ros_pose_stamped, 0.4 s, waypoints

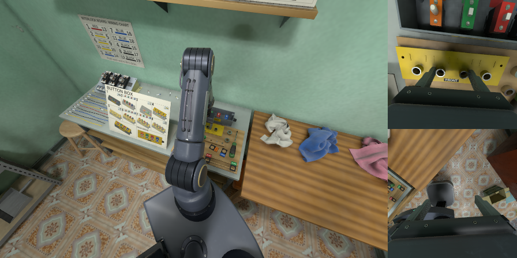R 375 -240 1176, 0 0 -100, 0 -100 0, 110. L 337 498 812, 0 0 -100, 65 -76 0, 81. Base. Head 60 55. Camera 8 63 1557, 29 49 -82, 86 -50 0
right_pose: {position: {x: 0.3754, y: -0.2398, z: 1.1760}, orientation: {x: 1.000, y: -0.001, z: -0.001, w: 0.000}}
right_gripper: {position: 0.1100}
left_pose: {position: {x: 0.3374, y: 0.4980, z: 0.8121}, orientation: {x: -0.937, y: -0.349, z: 0.000, w: 0.001}}
left_gripper: {position: 0.0809}
base: {forward: 0.0000, left: 0.0000, turn_left: 0.000}
head: {pan: 1.043, tilt: 0.964}

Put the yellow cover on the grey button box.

right_pose: {position: {x: 0.3753, y: -0.2400, z: 1.1760}, orientation: {x: 1.000, y: -0.001, z: -0.001, w: 0.000}}
left_pose: {position: {x: 0.3381, y: 0.4985, z: 0.8123}, orientation: {x: -0.937, y: -0.349, z: 0.002, w: 0.000}}
left_gripper: {position: 0.0697}
base: {forward: -0.0001, left: 0.0000, turn_left: 0.000}
